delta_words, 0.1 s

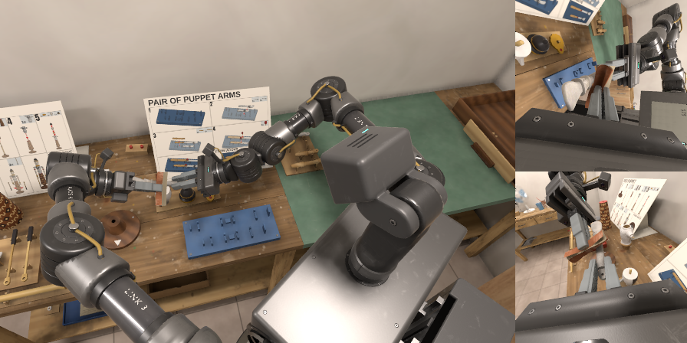R -189 818 571, -94 34 -7, -9 -5 99, 14. L -236 803 540, 87 44 21, 49 -81 -32, 2. Base. Camera 1047, 4 80 60, 100 -5 0

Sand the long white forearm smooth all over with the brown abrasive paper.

R right 1 down 1 away 2 tipaway 0 close 14 L right 5 up 10 away 20 ccw 2 tipleft 5 open 3 B500500500
